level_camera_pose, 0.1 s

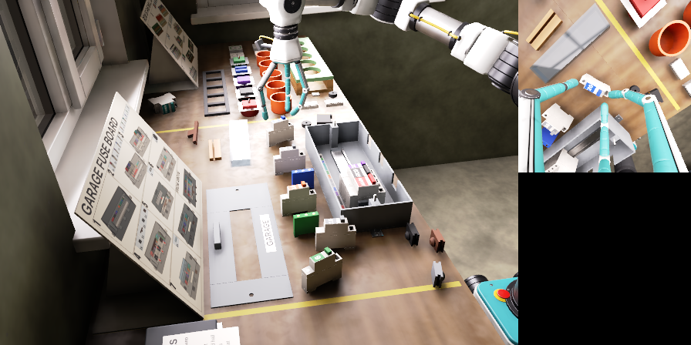R 44 574 1146, 0 100 0, 91 0 43, 51, tips 0 -65 199, 13 7 199, -14 7 199. Base. Camera 666, -3 56 83, 100 6 0
R511643537500600500591500543051t500500500i500500500m500500500 B500500500

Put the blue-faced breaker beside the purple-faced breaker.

R511649536500600500591500542051
